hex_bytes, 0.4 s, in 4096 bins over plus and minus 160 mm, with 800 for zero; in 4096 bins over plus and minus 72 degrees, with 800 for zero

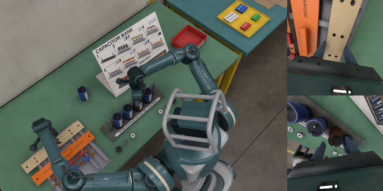R -51 1287 771, 1 100 0, -2 0 100, 64. L -466 1369 553, 0 100 -2, -70 2 71, 55. Base. Camera 1394, -1 85 52, 100 1 0

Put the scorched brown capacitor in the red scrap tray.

8098018008008008006C28047FD84F800800800968800800800
